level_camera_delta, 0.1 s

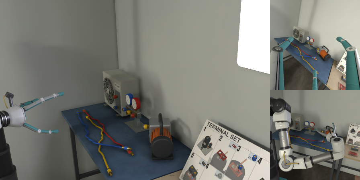R -367 435 1119, 56 16 81, 79 20 -58, 175, tips 0 -96 200, 83 48 200, -83 48 200. Base. Camera 815, -1 31 95, 100 4 0

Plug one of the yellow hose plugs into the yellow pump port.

R503500503500500500500 B534514500
